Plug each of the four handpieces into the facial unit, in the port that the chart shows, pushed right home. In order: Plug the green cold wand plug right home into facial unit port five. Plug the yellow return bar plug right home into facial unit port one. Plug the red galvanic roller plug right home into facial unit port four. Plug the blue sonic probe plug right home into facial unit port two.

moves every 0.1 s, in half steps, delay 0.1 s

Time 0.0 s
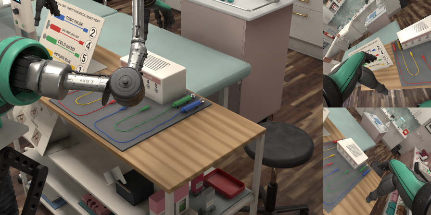C531 R492655633499600499550501586096t515488623i521606624m504606625r487607622l472604602e474660547 L387666698501600500450500413096t515512623i521394624m504394625r487393622l472396602e296649686

hold
B499498500
B498493498
B496486496
B494479495
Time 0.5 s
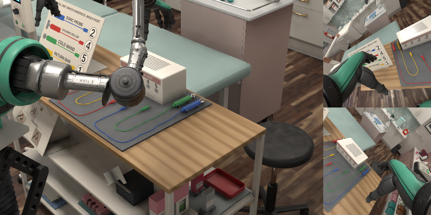C531 R493655632500600499551501586096t515488623i521606624m504606625r487607622l472604602e475660546 L388666697501600500450500413096t515512623i521394624m504394625r487393622l472396602e297649686

B492473494
B490467492
B489462490
B488459489
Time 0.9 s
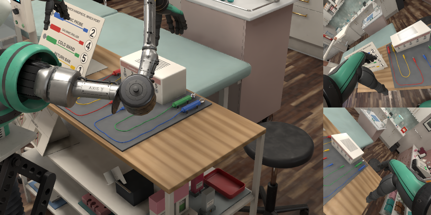C531 R503655619499600499552501585096t515488623i521606624m504606625r487607622l472604602e482660535 L400666686501600500448500414096t515512623i521394624m504394625r487393622l472396602e307649678

B487456489
B485453488
B485452488
B486453488
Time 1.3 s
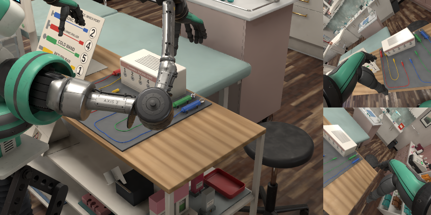C531 R518655599499600499555501583096t515488623i521606624m504606625r487607622l472604602e494660517 L417666670501600500445500416096t515512623i521394624m504394625r487393622l472396602e323649665

B487454488
B487456489
B488460490
B489465491
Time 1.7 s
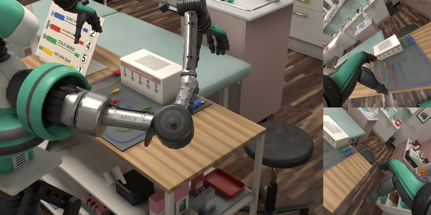C531 R532655578499600499558501581096t515488623i521606624m504606625r487607622l472604602e505660497 L434666653500600500443500418096t515512623i521394624m504394625r487393622l472396602e340649652

B491470492
B493475494
B495482496
B497489498
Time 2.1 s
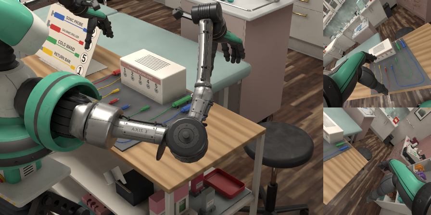C531 R541655565499600500560501580096t515488623i521606624m504606625r487607622l472604602e512660483 L444666641500600500441500419096t515512623i521394624m504394625r487393622l472396602e351649642

hold
hold
R495498504
hold
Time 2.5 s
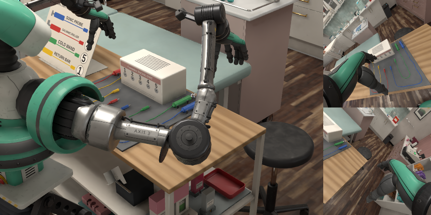C531 R542655564499600499560501580096t515488623i521606624m504606625r487607622l472604602e514660481 L445666640501600500441500419096t515512623i521394624m504394625r487393622l472396602e353649640

hold
hold
R500504500 L501504498e502510501
R499514502e501520506 L499516502e510532504
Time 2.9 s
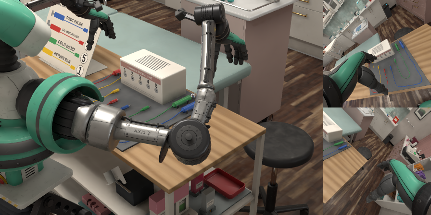C531 R542655564499600499560501580096t515488623i521606624m504606625r487607622l472604602e514660481 L445666640501600500441500419096t515512623i521394624m504394625r487393622l472396602e353649640

R499528502e504536509 L499528502e513554506
R501542503e505548510 L501540503e516568508
R502550501e505554508 L502548501e516574508
R502558501e503554502 L502558501499500502500e515578507
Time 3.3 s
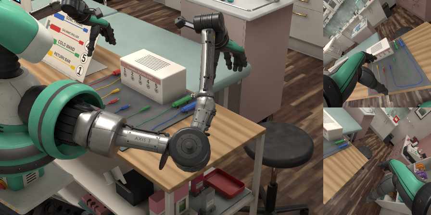C531 R542663564499600499560501580096t515488623i521606624m504606625r487607622l472604602e514667481 L445674641501600500441500419096t515512623i521394624m504394625r487393622l472396602e355659641

R500550500499500502500e503548499 L500552500e512568507
R500544500e504544500 L500546500e512562507
R498544499e505546503 L498542499e512562507
R500540500e504546505 L500540500e512558507
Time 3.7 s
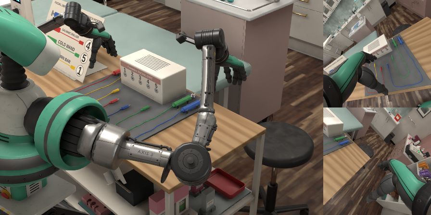C531 R542674564499600499560502580096t515488623i521606624m504606625r487607622l472604602e515678482 L445685641500600500441500419096t515512623i521394624m504394625r487393622l472396602e358674642

R500536500e505540503 L500536500e512550507
R500538500e505542503 L500538500e511552509
R500540500e505546503 L500540500e514558508
R500540500e505544503 L500540500e514556508
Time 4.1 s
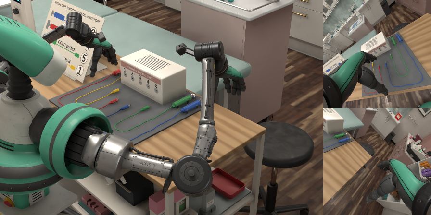C531 R542683564499600499560502580096t515488623i521606624m504606625r487607622l472604602e516687482 L445693641500600500441500419096t515512623i521394624m504394625r487393622l472396602e360686644

R500538500e504540500 L500538500498500499500e514554508
R498540499e506542501 L498540499e515556509
R498540499e506546501 L498542499e517560510
R498542499e505548503 L500540500e521562511
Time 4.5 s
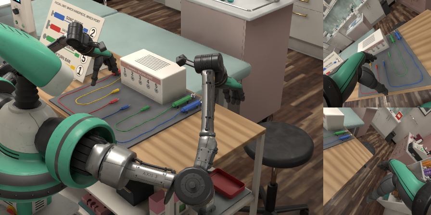C531 R542691564499600499560502580096t515488623i521606624m504606625r487607622l472604602e517696482 L445702641500600499441499419096t515512623i521394624m504394625r487393622l472396602e363698646

R498534499e507546507 L501532498e523556512
R499522497500500500500e510540511 L499522497502500501500e519538512
R498508496501500498500e506522506 L497510498e508516510
L497498498
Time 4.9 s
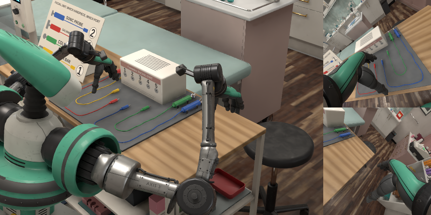C531 R542698564499600499560501580096t515488623i521606624m504606625r487607622l472604602e519706484 L445709641500600500441500419096t515512623i521394624m504394625r487393622l472396602e367709648

hold
R498500499
L500504500500500500500
L502504501
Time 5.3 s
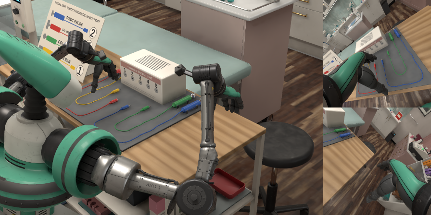C531 R542697564499600500560501580096t515488623i521606624m504606625r487607622l472604602e519706484 L445708640500600500441500419096t515512623i521394624m504394625r487393622l472396602e368709649

E510494
E534480
E568460
E600441
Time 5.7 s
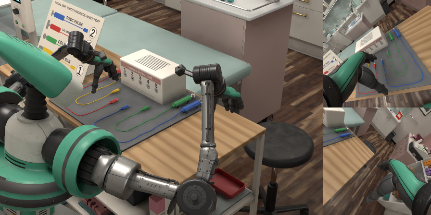C531 R542697564499600499560501580096t515488623i521606624m504606625r487607622l472604602e519706484 L445708640500600500441500419096t515512623i521394624m504394625r487393622l472396602e368709649

E620429
E623428
E608437
E577455
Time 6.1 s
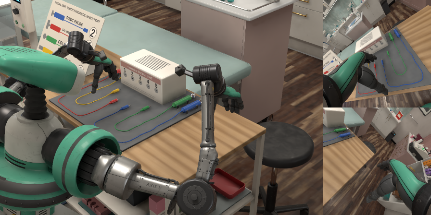C531 R542697564499600499560501580096t515488623i521606624m504606625r487607622l472604602e519706484 L445708640500600500441500419096t515512623i521394624m504394625r487393622l472396602e368709649

hold
hold
hold
hold
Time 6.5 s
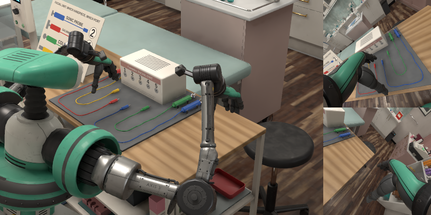C531 R542697564499600499560501580096t515488623i521606624m504606625r487607622l472604602e519706484 L445708640500600500441500419096t515512623i521394624m504394625r487393622l472396602e368709649

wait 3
Lm500501500
Li498500500m500515500r500508501l500501501
Li496500500m500547485r500538496l502520507
Li495500500m501555465r502563471l505552498
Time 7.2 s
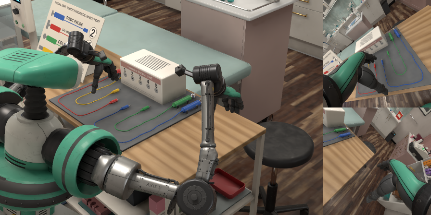C531 R542697564499600499560501580096t515488623i521606624m504606625r487607622l472604602e519706484 L445708640500600500441500419096t515512623i520394624m504404625r488399622l472397603e368709649

Lm502541453r502553450l507562471
Li498500500m502517465r502526452l505541452
Lr501504474
Lm501501495l500499483
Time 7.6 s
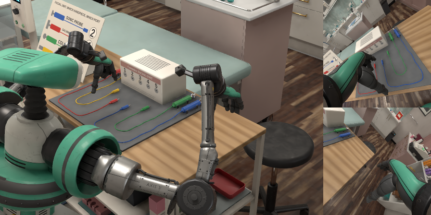C531 R542697564499600499560501580096t515488623i521606624m504606625r487607622l472604602e519706484 L445708640500600500441500419071t515512623i516395624m506456577r490460571l479463569e368709649

Lr500500497
R500500506507500502500 L502502501499494498500t500495501i500505501m500500499r500500498l500499498
R496502518519502508500 L506506507500484494500t500489501i500511501e492488502
R492506533528506511500 L511510512501476489500t500488501i500512501e486480504
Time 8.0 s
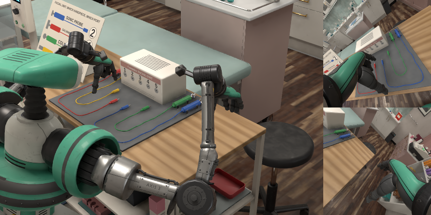C531 R542697565498600503560499580096t515488623i521606624m504606625r487607622l472604602e519707483 L445709641502600500443501418067t515509624i515398625m506456574r490460566l478461560e368709649

R488508549532506510500 L517514516501472489500t500489499i500513495e490478503
R482510567534506510500 L525520523501472489500t500490494i500513487e496482501
R478514582534504510500 L530524527501472489500t500488486i501513483e501482502
R477516593533502508500 L530526529501472489500t501489484i501510488e505486503
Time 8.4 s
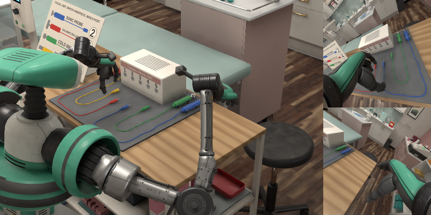C531 R539699578491596526564485575096t515488623i521606624m504606625r487607622l472604602e518714485 L450712645509600502461505408041t515493621i516418616m506456574r490460566l478461560e366705649

R475516595533502506500 L533528531501474489500t501491488i501510495e511486501
R475516595533502502500 L533526531501474487500t501489494i500503499e512484499
R473516596534498497500 L532526527501472487500i500505500e514484498
R473516596534494495500 L532526527501472489500t500496499i501507498m500500499r500500499l501500499e522490498
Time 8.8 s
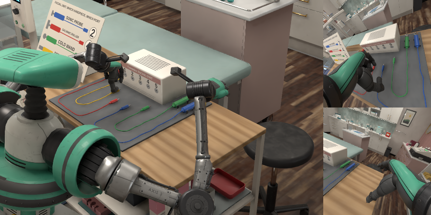C531 R534703599489587548566470569096t515488623i521606624m504606625r487607622l472604602e518723493 L457718651517599504481507402023t517480607i517427608m506456574r490460566l478461560e368702649

R473516596533490491500 L532526529501474489500t499502500i500502500m499500500r500499500l501500500
R476518597530488488500 L532526529501474489500t500500501i500500501m500500501r500500501
R476516597527484485500 L532528529501472489500t501499500i500498501m500500501r500500501
R476516597525482483500 L532526529503472489500t501497499i501504499m501500500r500500499
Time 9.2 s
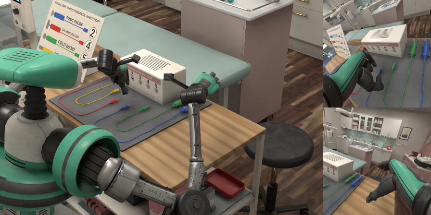C531 R529706620490576565557451566096t515488623i521606624m504606625r487607622l472604602e515733504 L464724657523597508501508400019t516478607i517430608m506456574r490460566l479461560e374702649

R476516597522480482500 L532526527503474489500t500498500i500500499r500500499
R476516599520478482500 L532528527501474489500
R477514601516476481500 L532528527501472487500m499500500
R478516599514474482500 L532530527501472487500
